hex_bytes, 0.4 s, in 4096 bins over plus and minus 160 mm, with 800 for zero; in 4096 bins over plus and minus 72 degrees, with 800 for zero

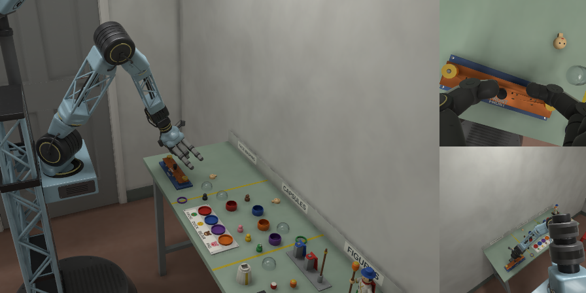R -163 1038 1817, 34 92 20, 66 -9 -74, 37, tips 0 -31 158, 30 125 157, 0 29 160, -30 122 160. Base. Camera 1138, 1 47 88, 100 -2 0

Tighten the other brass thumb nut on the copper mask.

82E6008078367FFB76C25800800800800800800800800800800800800800800800
